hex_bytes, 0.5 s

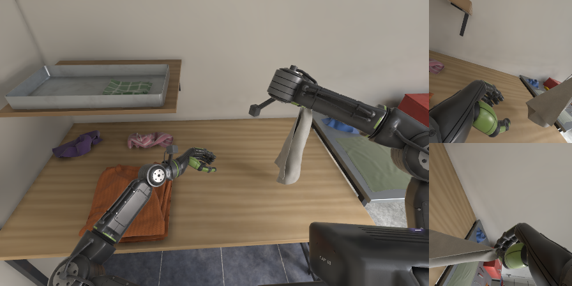R 283 361 612, 70 69 16, -5 -17 98, 0, tips 16 48 121, 23 57 126, 4 54 124, -12 50 122, -27 52 109. L 1 576 570, 91 41 6, 7 0 -100, 39, tips 14 -20 124, 21 -74 125, 4 -74 125, -13 -75 122, -28 -76 109. Base. Camera 777, 1 65 76, 100 -1 0

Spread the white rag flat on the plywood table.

67E862687800800800FFF800800800800800800800800800800800800800800800A007F5719800800800962800800800800800800800800800800800800800800800800800800
